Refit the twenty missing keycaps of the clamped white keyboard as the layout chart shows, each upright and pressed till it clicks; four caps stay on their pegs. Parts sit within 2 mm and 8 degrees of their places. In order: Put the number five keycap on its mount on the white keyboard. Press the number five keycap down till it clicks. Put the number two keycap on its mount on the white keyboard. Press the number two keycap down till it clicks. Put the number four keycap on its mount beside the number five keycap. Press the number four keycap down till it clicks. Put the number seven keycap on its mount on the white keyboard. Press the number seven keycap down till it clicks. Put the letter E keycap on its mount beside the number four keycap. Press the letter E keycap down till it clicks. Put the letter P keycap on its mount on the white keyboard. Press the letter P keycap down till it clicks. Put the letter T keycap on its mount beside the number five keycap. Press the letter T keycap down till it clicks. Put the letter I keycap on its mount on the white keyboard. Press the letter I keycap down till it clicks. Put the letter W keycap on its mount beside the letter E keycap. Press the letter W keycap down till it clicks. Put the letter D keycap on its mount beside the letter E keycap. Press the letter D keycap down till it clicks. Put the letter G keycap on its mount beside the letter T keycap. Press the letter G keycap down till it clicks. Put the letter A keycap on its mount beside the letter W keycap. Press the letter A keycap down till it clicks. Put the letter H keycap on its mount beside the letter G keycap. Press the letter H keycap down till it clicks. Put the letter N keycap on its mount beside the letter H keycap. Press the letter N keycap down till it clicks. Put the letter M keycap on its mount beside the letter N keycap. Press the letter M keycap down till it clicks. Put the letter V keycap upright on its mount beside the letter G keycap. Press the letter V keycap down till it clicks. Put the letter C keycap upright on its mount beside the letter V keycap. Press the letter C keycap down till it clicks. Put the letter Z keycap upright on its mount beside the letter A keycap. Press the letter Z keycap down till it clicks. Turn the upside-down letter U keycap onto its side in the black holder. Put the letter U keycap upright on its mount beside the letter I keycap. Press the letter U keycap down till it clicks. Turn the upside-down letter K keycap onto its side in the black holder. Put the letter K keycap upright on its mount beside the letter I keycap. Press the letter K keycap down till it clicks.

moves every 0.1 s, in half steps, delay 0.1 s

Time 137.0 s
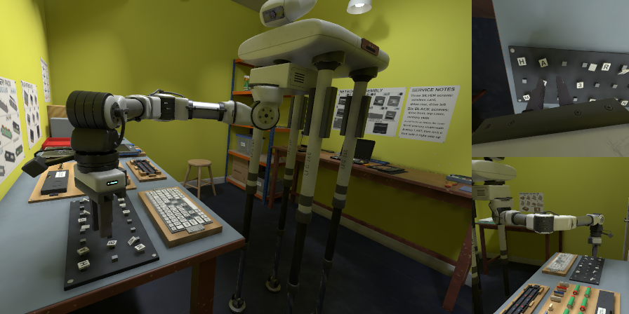C512 R438559343501600500419501559024e435496435

R484526470
R491522488
R497514499
hold
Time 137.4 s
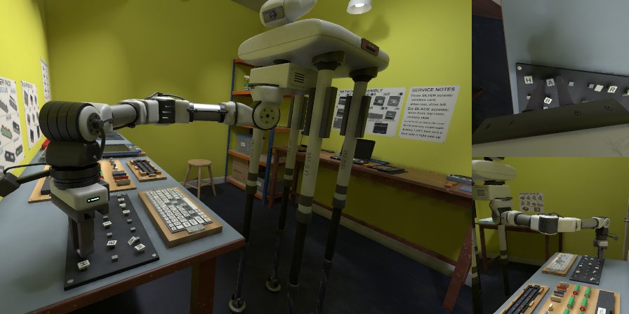C512 R435564337501600500416501555024e437499427

hold
hold
R500500500500500500487
hold
hold
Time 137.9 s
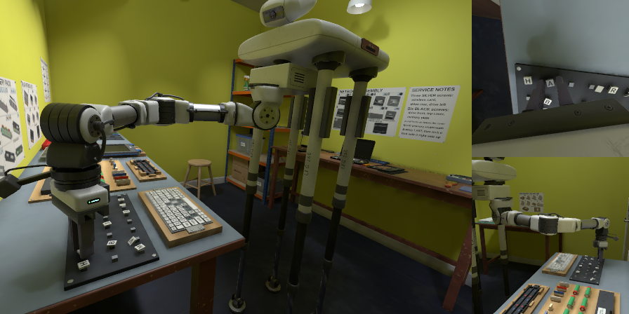C512 R435565337500600500416501555024e437499428

hold
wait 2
R500496500500500500496
R500486500500500500505
R509478507500502500500
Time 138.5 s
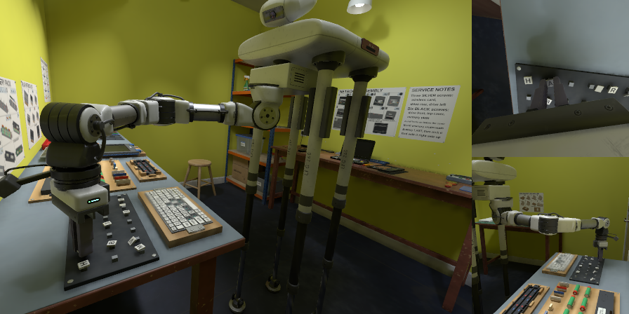C512 R435564337500600500416501555014e437499428

R526474522500508500500e490494523
R547476540500512500500
R566478556500516500500
R579484567500518500500
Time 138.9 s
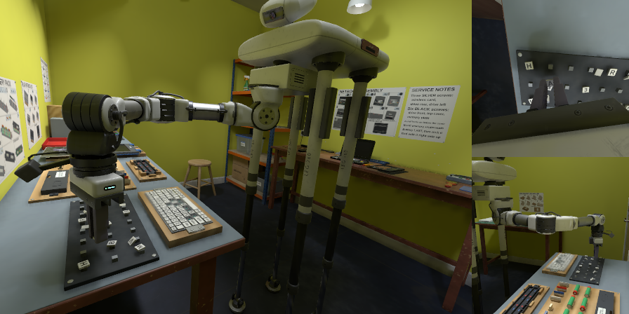C512 R441559342500600499420500559014e435498432

R583492571501520497500
R583500571501520497500
R583502571501520497500
R585504573502520499500
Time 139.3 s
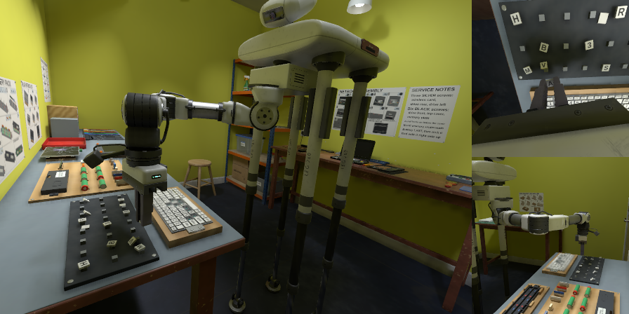C512 R457558357500600499428501570014e433496444

R584508571502520499500e495508538
R575514564502518499500
R557518549501514497500
R535518530501510497500
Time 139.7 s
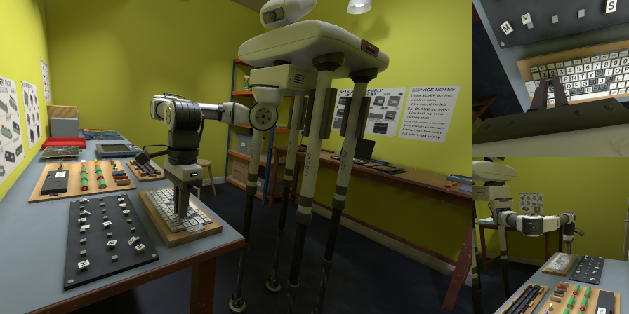C512 R473559370500600499438501579014e432497451

R516520513
R505516502500502500500
hold
hold
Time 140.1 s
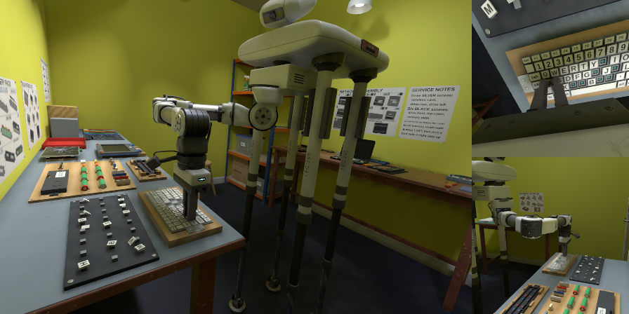C512 R476562373501600500441501581014e432499453

R500504500500500500510
hold
hold
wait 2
R498504501
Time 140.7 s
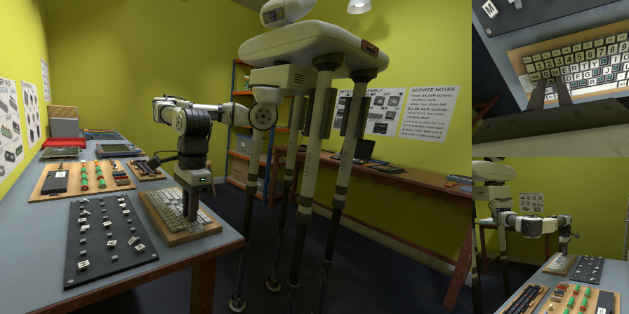C512 R476562373501600500441501581023e432498453

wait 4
R496498506501500502500
R491492510503500503500
R486492518505500502500
R484498521505500502500
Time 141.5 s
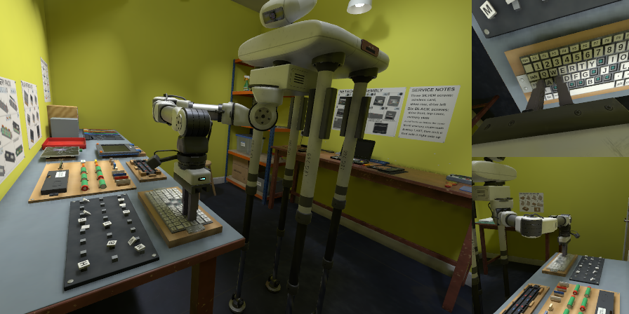C512 R475562374500600501441499581024e432498453

R489514515503500503500
R496526506
R500524500
hold
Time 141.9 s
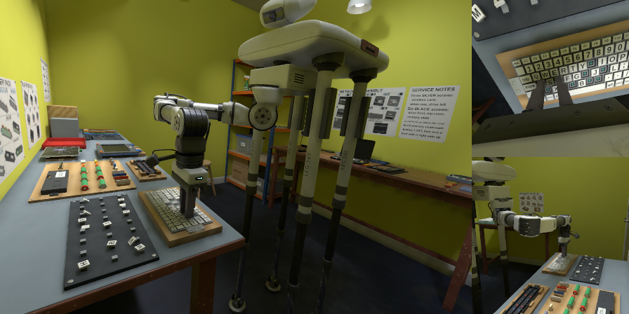C512 R473562377498600502441497581023e432497455

hold
R500504500
R497490499
R486480480502496499500
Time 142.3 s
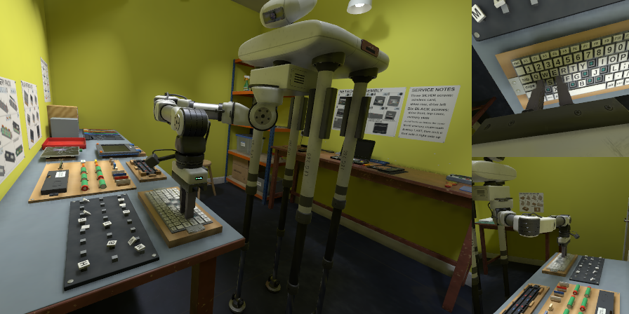C512 R473562377499600502441497581024e432497456

R471476457500494500500
R456480433500492500500e500498460
R442486415499492498500
R437492406497490499500
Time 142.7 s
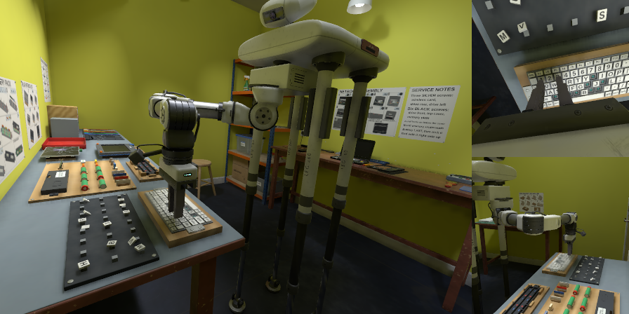C512 R467558367499600502437497578024e433495451

R434498405497490499500
R434500405497490499500
R434502403497492499500
R436508404496492501500
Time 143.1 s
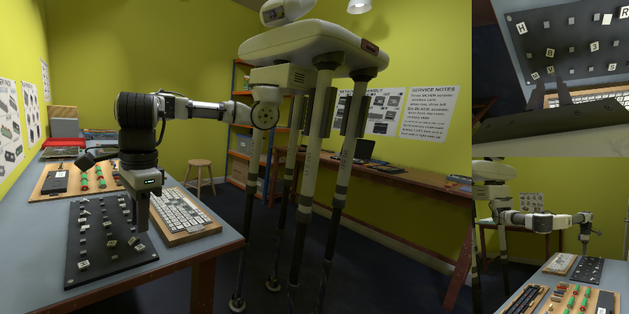C512 R454558348500600502432499574024e434496437

R438514408496490501500
R448520425497492499500
R462524446497494499500
R481526471
